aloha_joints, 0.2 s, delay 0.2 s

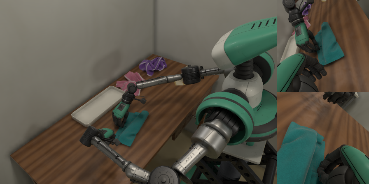R joints 76 -10 -74 38 86 -56 -45, 562 176 794, 0 0 -100, 14 99 0, 0, tips 16 50 119, 21 56 125, 4 55 124, -12 53 122, -27 55 109. L joints 39 72 -28 88 109 -78 -69, 477 381 877, 1 0 -100, -31 95 -1, 36, tips 15 -21 124, 21 -72 125, 4 -72 126, -13 -72 122, -28 -75 109. Torso joints 221. Base. Camera -20 814 1708, 46 -63 -62, -83 -56 -4
[0.680, 1.258, -0.485, 1.539, 1.896, -1.353, -1.200, 0.37, 0.015, -0.021, 0.124, 0.021, -0.072, 0.125, 0.004, -0.072, 0.126, -0.013, -0.072, 0.122, -0.028, -0.075, 0.109, 1.328, -0.169, -1.284, 0.663, 1.497, -0.974, -0.788, 0.00, 0.016, 0.050, 0.119, 0.021, 0.056, 0.125, 0.004, 0.055, 0.124, -0.012, 0.053, 0.122, -0.027, 0.055, 0.109, 0.221, 0.000, 0.000, 0.000]

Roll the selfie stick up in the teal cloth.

[0.680, 1.262, -0.483, 1.544, 1.898, -1.353, -1.198, 0.37, 0.015, -0.022, 0.124, 0.021, -0.072, 0.125, 0.004, -0.072, 0.126, -0.013, -0.072, 0.122, -0.028, -0.075, 0.109, 1.358, -0.137, -1.347, 0.718, 1.544, -0.967, -0.746, 0.00, 0.018, 0.063, 0.113, 0.020, 0.044, 0.119, 0.005, 0.049, 0.121, -0.012, 0.052, 0.122, -0.028, 0.053, 0.109, 0.220, 0.000, 0.000, 0.000]
